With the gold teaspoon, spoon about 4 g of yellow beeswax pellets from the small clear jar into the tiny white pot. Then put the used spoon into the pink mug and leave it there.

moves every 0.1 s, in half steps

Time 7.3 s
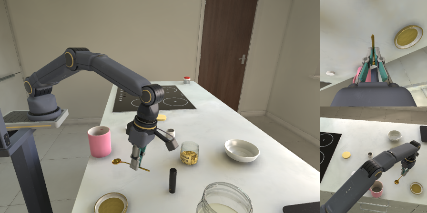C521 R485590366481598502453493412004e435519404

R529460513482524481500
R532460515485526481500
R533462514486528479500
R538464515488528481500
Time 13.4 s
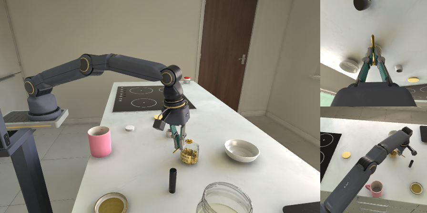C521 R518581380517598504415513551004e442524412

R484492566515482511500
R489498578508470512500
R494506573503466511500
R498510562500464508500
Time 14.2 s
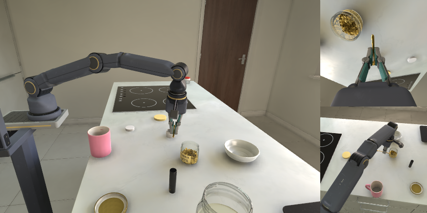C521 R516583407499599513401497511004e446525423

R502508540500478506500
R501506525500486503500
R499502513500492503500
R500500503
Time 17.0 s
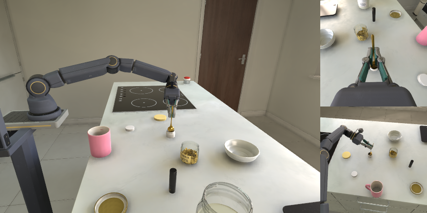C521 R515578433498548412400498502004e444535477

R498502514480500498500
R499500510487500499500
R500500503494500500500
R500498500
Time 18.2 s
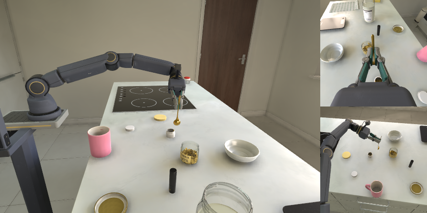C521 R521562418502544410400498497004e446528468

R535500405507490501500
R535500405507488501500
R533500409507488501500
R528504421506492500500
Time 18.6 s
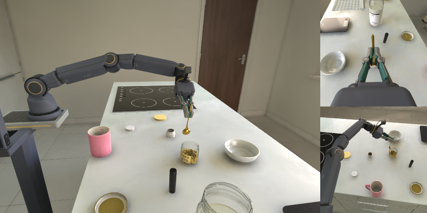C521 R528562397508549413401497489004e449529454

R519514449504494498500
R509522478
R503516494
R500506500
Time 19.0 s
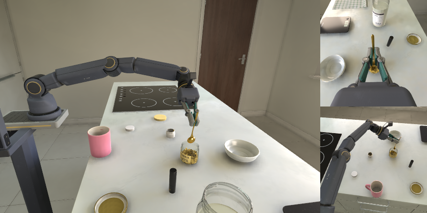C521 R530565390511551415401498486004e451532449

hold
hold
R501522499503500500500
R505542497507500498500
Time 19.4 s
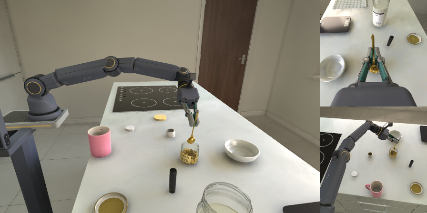C521 R531567390511552415401498486004e451532449

R507552495508502500500
R505550497508502500500
R501546499506500500500
R501540499506500500500
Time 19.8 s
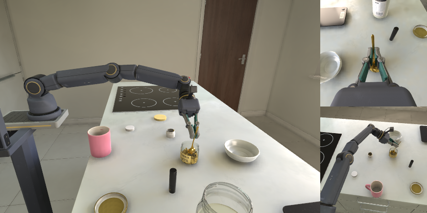C521 R531578389510556418401499487004e452538446

R499528499511500499500
R496518496518502498500
R496512496524502497500
R495510493527504497500
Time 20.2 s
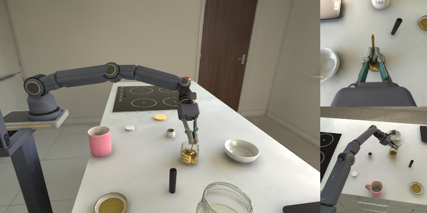C521 R531582388510566425401502488004e452537444

R494510492528504496500
R494508489527506494500
R494504489527508494500
R491504489528508493500
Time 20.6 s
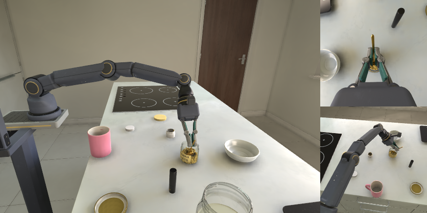C521 R530584386510579440401508494004e451534436

R489502488528510493500
R489500485528512493500
R486500485529514491500
R488498486528516490500
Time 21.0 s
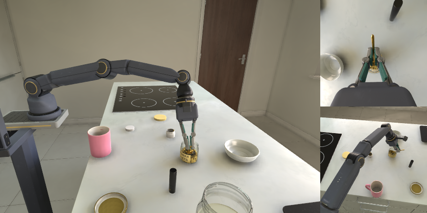C521 R527585383511590457401515505004e449531429

R487498488528518490500
R484500488529520491500
R485500489529522491500
R485498489529522491500
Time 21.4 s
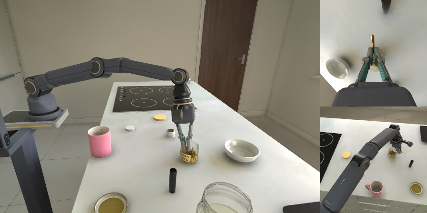C521 R524584381513596476405519524004e447529421

R485496492529524491500
R486496495528524493500
R481492497528524496500
R480486501530524497500
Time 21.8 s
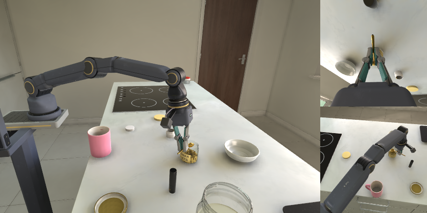C521 R521583380516598493411517542004e444527414

R478482518527514500500
R478484539523502504500
R482490562516486509500
R487498577508470512500
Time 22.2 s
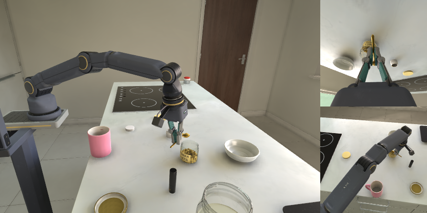C521 R516580387513598511413506548004e441522413

R493506574502464513500
R499510564499464510500
R502512558500462508500
R502512555498462509500
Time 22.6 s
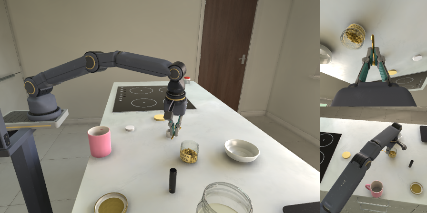C521 R516582402502599514402499522004e444524419

R502512555498466509500
R501510552499468507500
R501508541500476506500
R500506527500484503500
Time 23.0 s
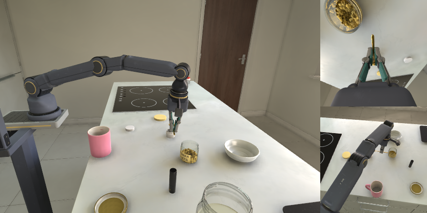C521 R516584413493599512400493499004e448528425

R501504511500492503500
R500500503
hold
hold
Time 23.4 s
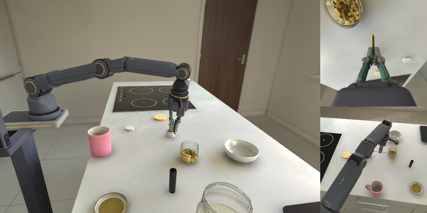C521 R516584415492599511400492495004e448530426

hold
hold
hold
R501502501493500499500
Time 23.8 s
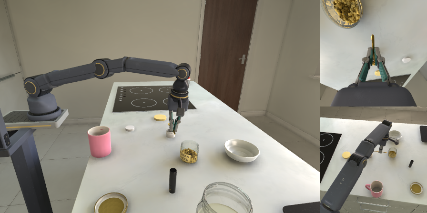C521 R516584415492599511400492495004e448530426

R501504501487500499500
R502504504480500498500
R500506506472500499500
R500502508466500499500
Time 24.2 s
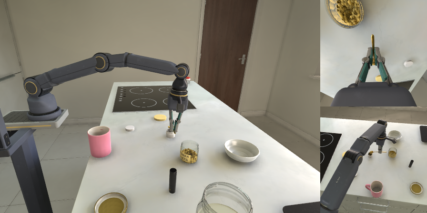C521 R516585416492600496400492497004e448524432

R499496510464500498500e491470549
R498488514463500496500e491472551
R500482518462500498500
R498482520462500498500
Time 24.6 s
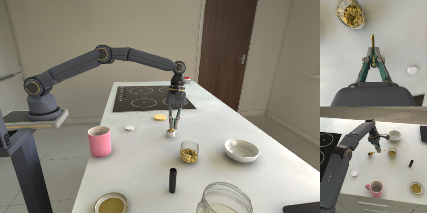C521 R516583419494595469400493499004e446519444

R498482520462500498500
R500484524462500498500
R499488526462500498500
R499490526462500498500
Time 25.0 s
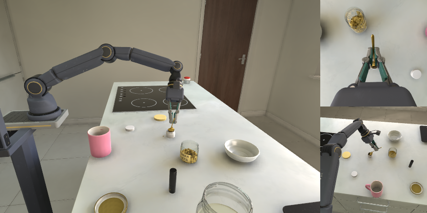C521 R516580424495582443400495501004e445520457

R497490527462500498500
R499492528462500498500
R499494528462500498500
R497496527462500498500
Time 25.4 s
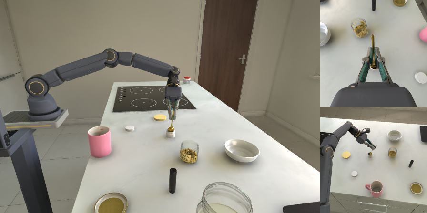C521 R516578429496565424400497502004e445527468

R497496527463500499500
R498498523467500497500
R498500520473500497500
R499500513482500500500
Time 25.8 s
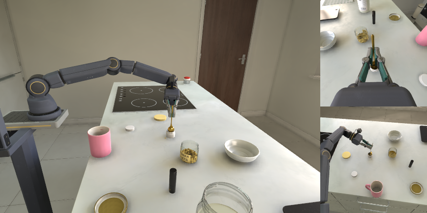C521 R515578435497541409400499502004e445537476

R500500508489500501500
R500500503494500500500
R499498501
R500482500
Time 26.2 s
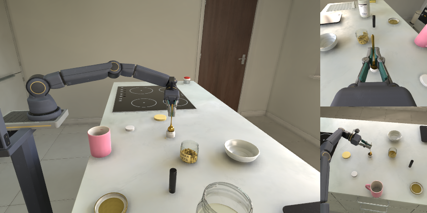C521 R515578436497536407400499502004e445540477

R501462496503500500500
R503442484507500501500
R510432468510498501500
R521450441510494501500
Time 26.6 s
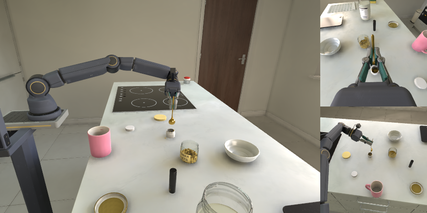C521 R516566432498540408400498502004e444532474

R530474419509492502500
R533490406507490501500
R535496405508490500500
R535498405507490501500
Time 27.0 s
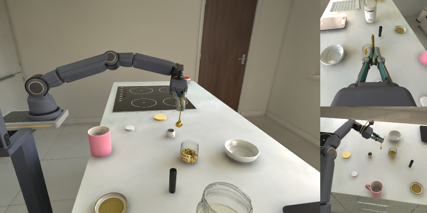C521 R523562413503546411400498495004e447528463

R533498406507488501500
R531500412506490500500
R529502423506492500500
R520514451504494501500
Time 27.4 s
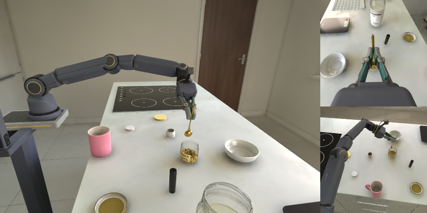C521 R529562394509551414401497489004e450531450

R510522480
R503518497
hold
hold
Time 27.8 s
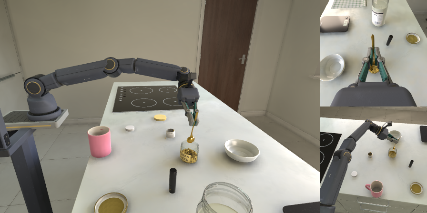C521 R530566391510551415401497487004e451533448

R500498500
R501502499
R503518494
R502538491
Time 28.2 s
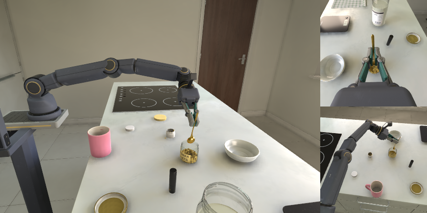C521 R531566391510551415401497487004e451534447

R502548489
R502550489
R502544491503498500500
R503538494506498500500
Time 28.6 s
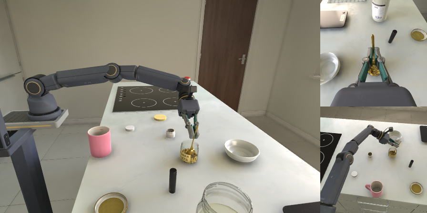C521 R531577388510552415401497487004e452538447

R500528497511500499500
R497520497517502499500
R496514496521502500500
R497510495525502499500
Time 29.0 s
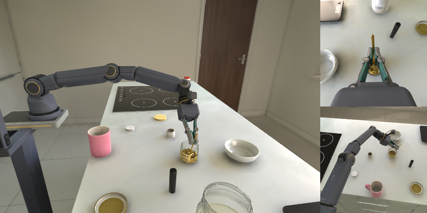C521 R531582388510559420401499487004e452538443

R495506493525504496500
R494502492527506494500
R494502492527506494500
R494502492528506493500
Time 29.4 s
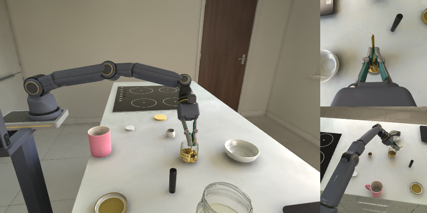C521 R530583386510574433401504491004e451534437

R492502490526508492500
R492500490526510492500
R493502493526512492500
R491502492526514492500
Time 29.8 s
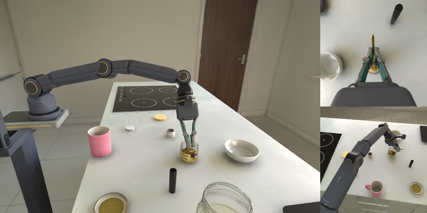C521 R528584384511585449401512499004e450531430

R490502491528516490500
R487500491531518490500
R485500489531518490500
R487500491528520490500
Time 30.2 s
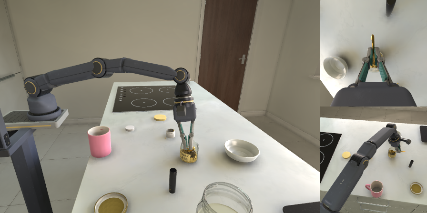C521 R525584382513594469403518517004e447529423

R485498492526522492500
R484498494528522493500
R486500495528524493500
R486500495528524493500
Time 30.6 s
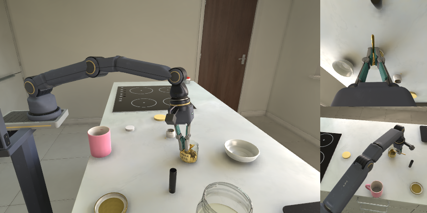C521 R522583381515598487409519537004e445527416

R481492497528522496500
R480484501528520498500
R479482524524510503500
R480488549520494507500
